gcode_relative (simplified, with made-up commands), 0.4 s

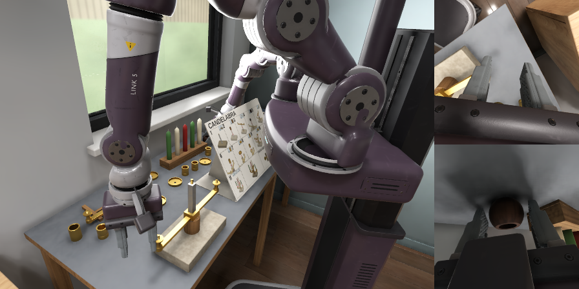R 380 -571 21, 54 20 -82, -36 93 0, 60. L 390 278 182, 0 0 -100, 91 41 0, 42. Base. Camera 216 614 582, 8 -89 -44, -99 -12 5

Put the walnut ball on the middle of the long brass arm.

T1 G91 G1 X0.2 Y0.5 Z3.0 A0.1 B0.1 C0.0 S34.3
